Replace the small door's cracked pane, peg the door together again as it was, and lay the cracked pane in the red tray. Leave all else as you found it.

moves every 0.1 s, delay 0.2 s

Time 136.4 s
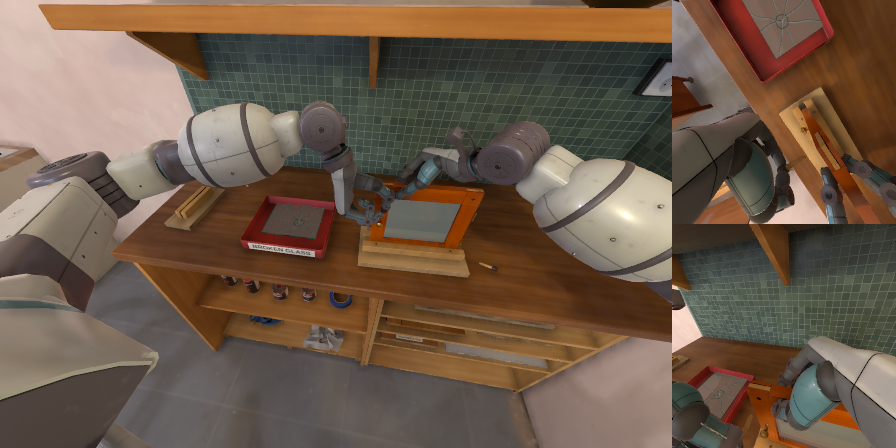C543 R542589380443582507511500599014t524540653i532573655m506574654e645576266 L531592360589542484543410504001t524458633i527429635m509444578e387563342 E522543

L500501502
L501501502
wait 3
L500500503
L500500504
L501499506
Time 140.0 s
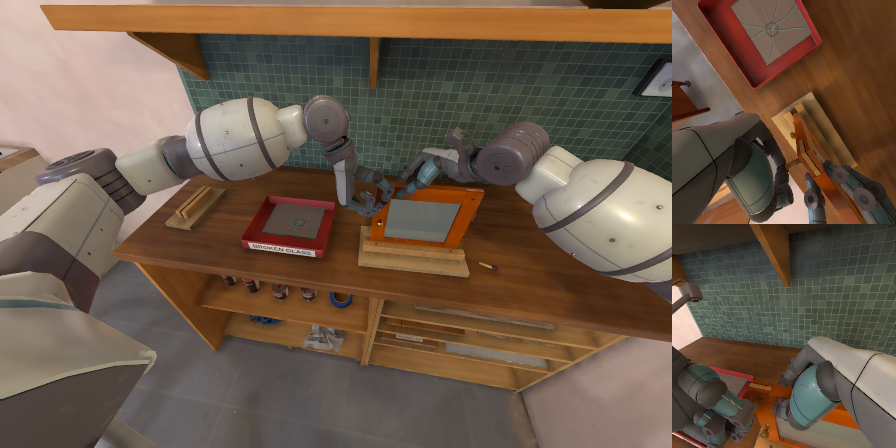C543 R542589380443582507511499599013t523541653i530574655m505574654e645576266 L532592368589542483543410503000t524456633i527429635m509444579e390563344 E522543

L502499511
L502499512
L503499511t508473485i507528479m500500499
L503499511
L503499510
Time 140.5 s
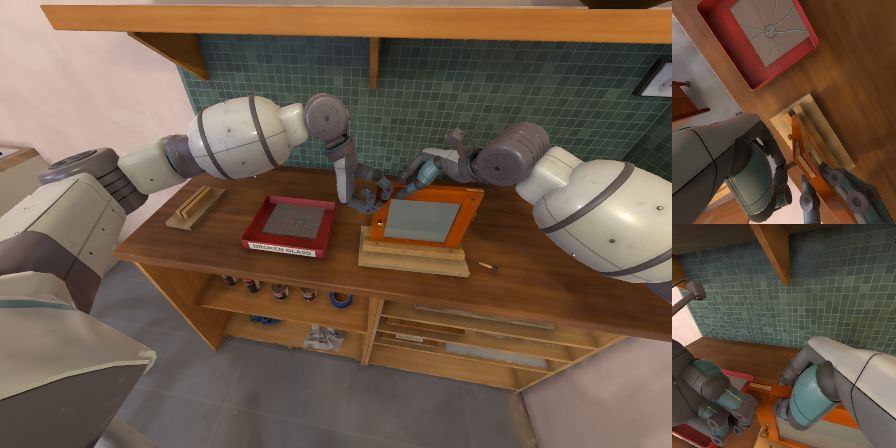C543 R542589380443582507512499599013t523541653i531574656m505575654e645576266 L532592370589542483543410503000t522455632i527429636m509444579e390563344 E522543

hold
L502499507
hold
hold
R499508498t504538483i498471487m502487494 Lt506479489i505523485
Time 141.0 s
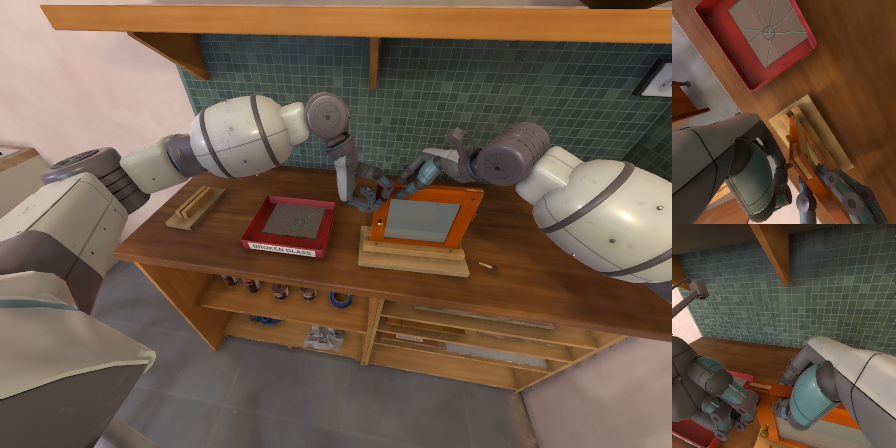C543 R542589380443582507512499599013t523542653i531574656m505575654e645576266 L532591371589542484543410503000t522455632i527429636m509444578e391563345 E522543

R499507499t501514496i499490497m501495498 L501500505t502493497i501509496
R499505499t500499500i499500500m499500500 L501500503t500501500i500501500
R499503500i499500500m499500500 L500500502i500499500
R499501501t500499500i500500499m499500500 L499500501
R499498501 L497499500t501500499i500499499
R500496500t500498499i501502499m500503499 L492497500t501503499i500497499
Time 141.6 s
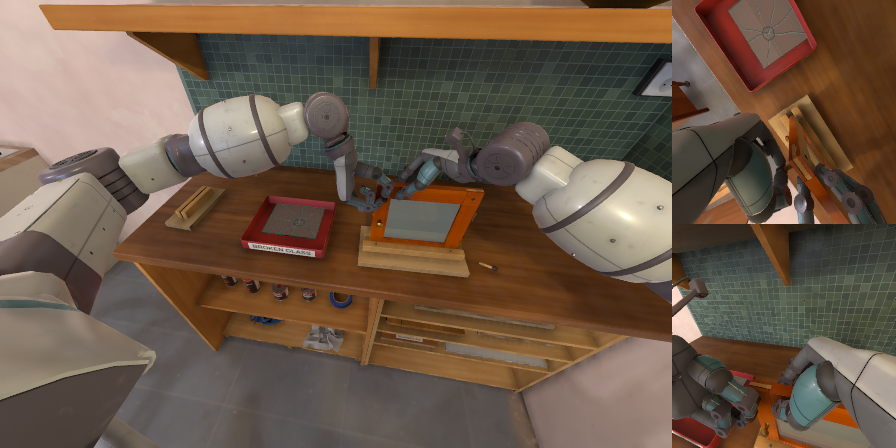C543 R541590379443582507511500599017t523540653i530577656m504577654e645576265 L532591371589542484543410503001t522457633i527428636m509444578e390563344 E522543

R501495500t499495499i500508499m501507499 L487494501501500500500t501507500i499492499m500501504
R504491500t499491500i500511499m501510500 L484490501503502500500t501510502i499490500m500502508
R506486499t499490501i499510500m501511501 L483487499506505501500t501508501m500502509
R509480499t499490501i499508500m501510501 L482483497509508502500t501504500m500500509
R512478498t499493500i499506500m501508500 L481479495512510502500t501501500
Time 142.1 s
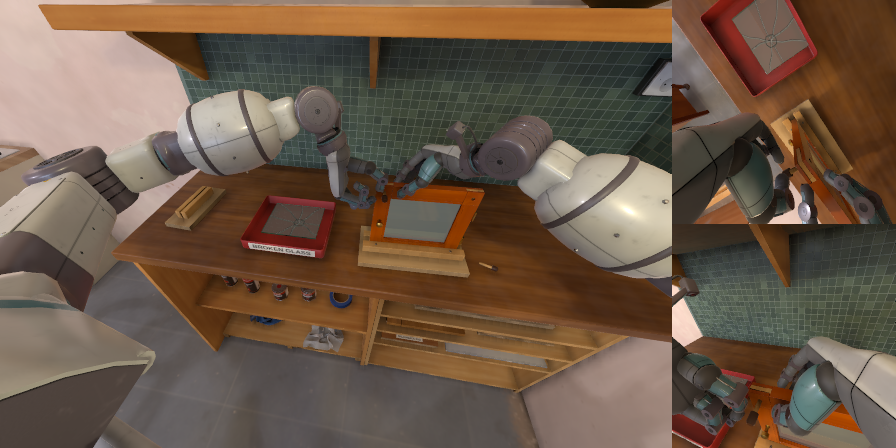C543 R542587379443582506511500599030t523533652i531584654m505583654e645575266 L527588372589543484543410500010t523464633i526420635m509445582e386561342 E522543

R520479496m500504500 L482477493514511502500m500499504
R528483493t500498500m500501500e514487484 L482477493514511502500
R537487489m500499500 L483479493513511502500
R544490487 L484481494512510502500e486486491
R545491487 L488484496510508502500
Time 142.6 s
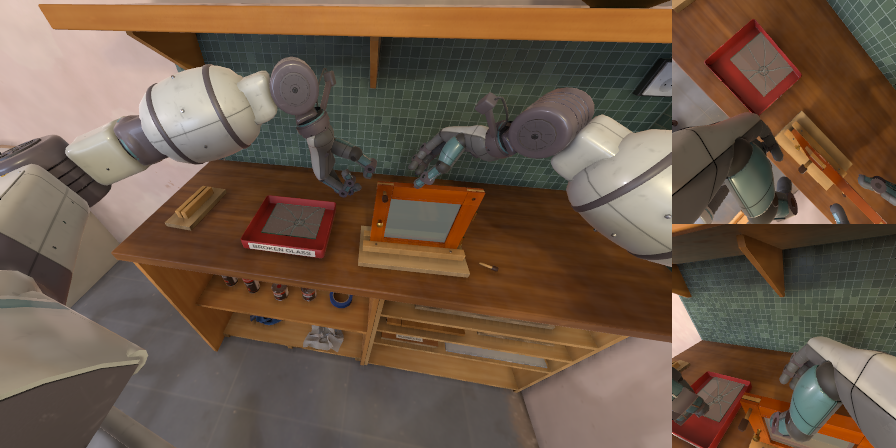C543 R551576378443582506511500599050t521523653i530593654m506594654e649568262 L517577368584550479544414472016t524467633i526416635m509445592e379555337 E522543

R542492488 L493490497506505501500
R532496491 L497497499
R520497495
R509499499 L500501502500500500500
L499501501
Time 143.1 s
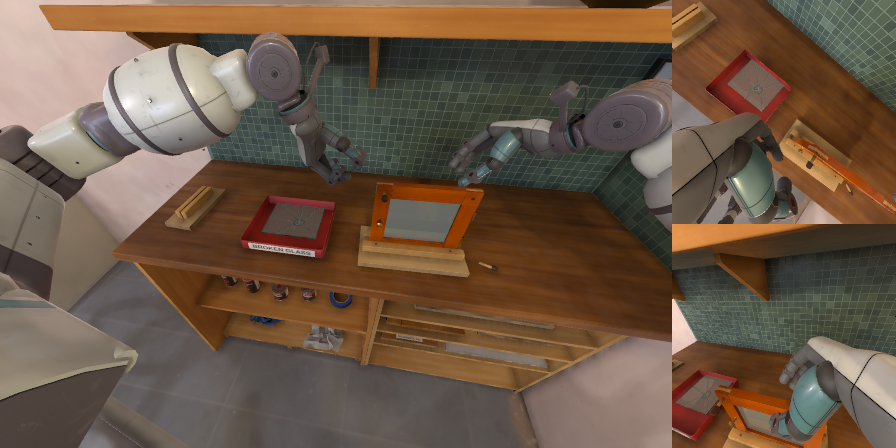C543 R572571372443582507511500599050t521523653i530593654m506593654e657565248 L511570366580555477542421455016t524467633i526416635m509445592e374550335 E522543

hold
hold
hold
hold
L501501500
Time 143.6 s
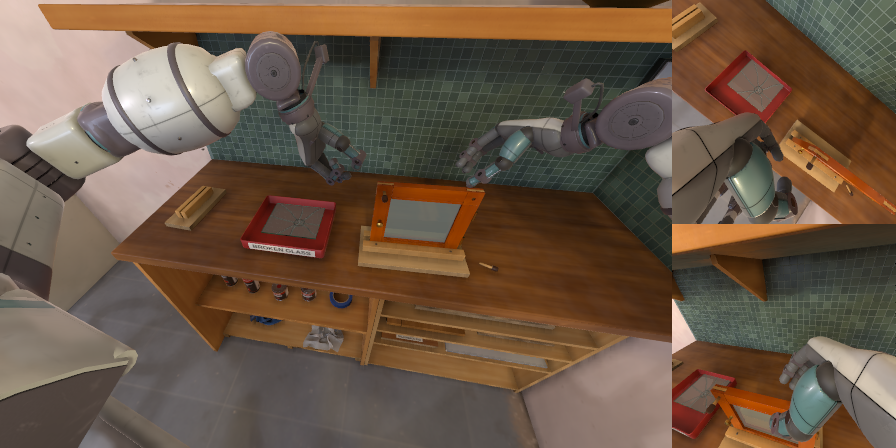C543 R575570371443582506511500599050t521523653i530593654m506593654e658565246 L511570366580555477542421455016t524467633i526416635m509445592e374550334 E522543

hold
hold
L500500499
hold
L500500500
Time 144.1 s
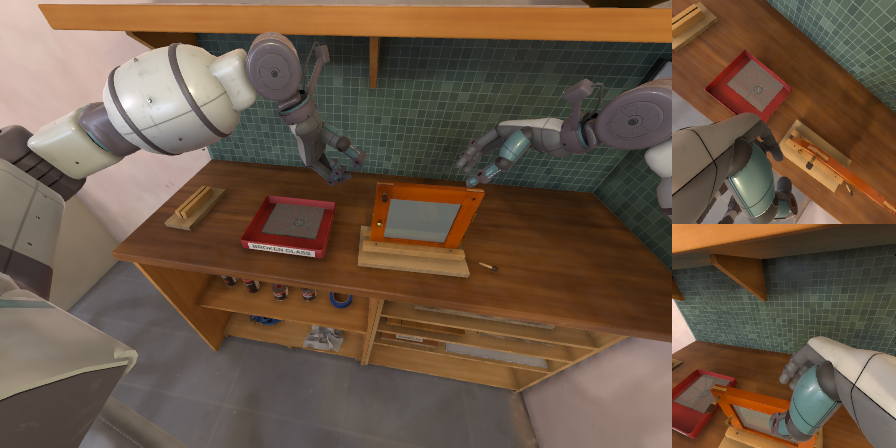C543 R575570371443582506511500599050t521523653i530593654m506593654e657565246 L511570366580555477542421455016t524467633i526416635m509445592e374550334 E522543

Rt500499500i500502500m500499500
Rt500491501i499511502m500489496
Rt500479502i496523502m501473476
Rt500470500i493528499m502465453
Rt500474497i493523496m502476448
Rm501490471
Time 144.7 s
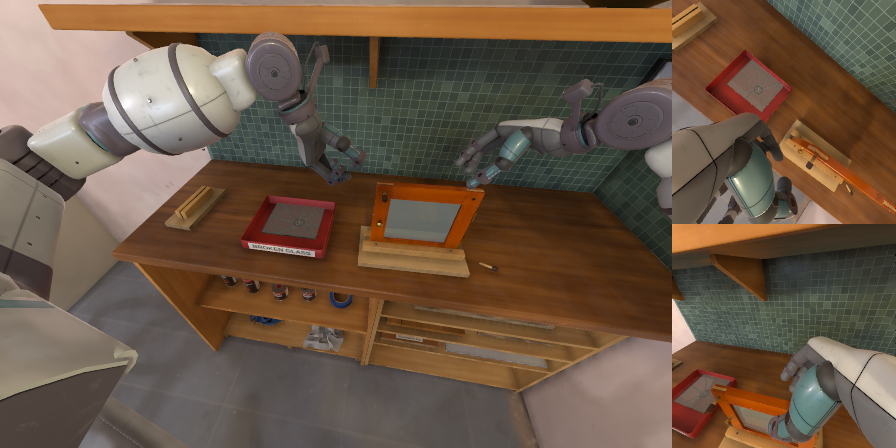C543 R575570371443582506511500599060t521512655i528607657m506578646e657565246 L511570366580555477542421455016t524467633i526416635m509445592e374550334 E522543

Ri499505498m501499488
Rm500500495
hold
Rm500500498 Lt500501501i499498502m499500501
Lt500508510i499489512m499499514
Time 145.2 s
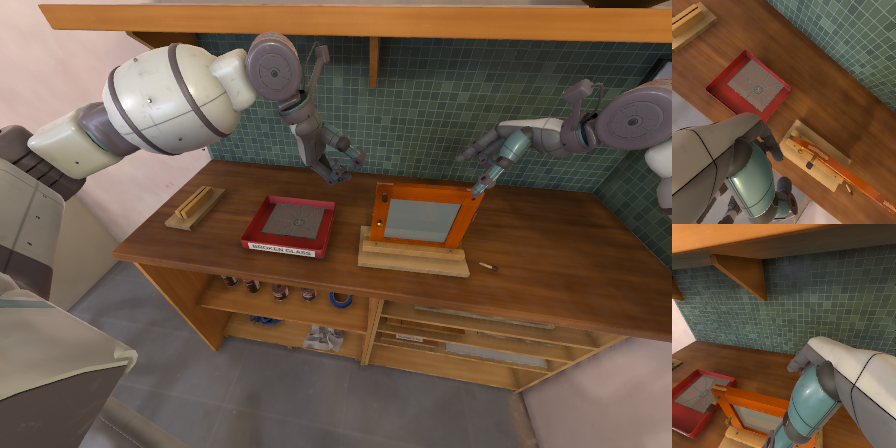C543 R575570371443582506511500599084t521487652i522627654m508555595e657565246 L511570366580555477542421455016t524467633i526416635m509445592e374550334 E522543

Lt500524519i500472519m498488538
Lt499536517i502464514m498453555
Lt498534507i505470504m498429543
Lt498521500i505487500m499449520
Lt498510498i503494499m500472502
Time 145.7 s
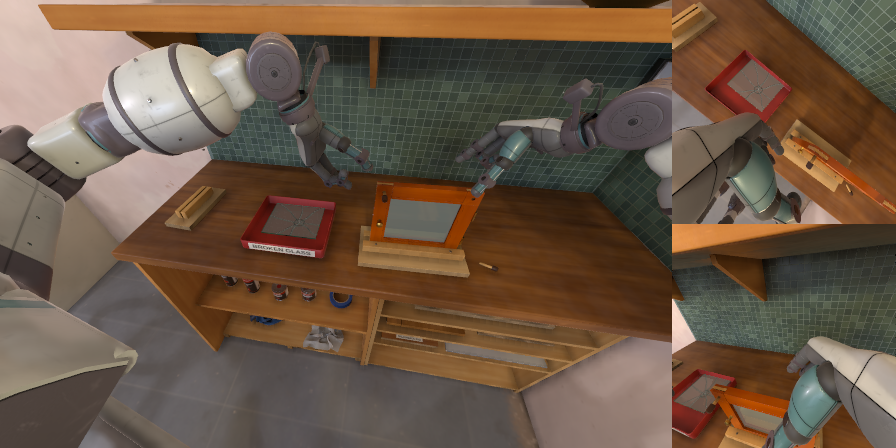C543 R575570371443582506511500599083t521487652i522626654m508555593e657565246 L511570366580555477542421455063t524491652i525386655m506430635e374550334 E522543

Lm500488499
Lm500492500
Lt500501500
hold
hold
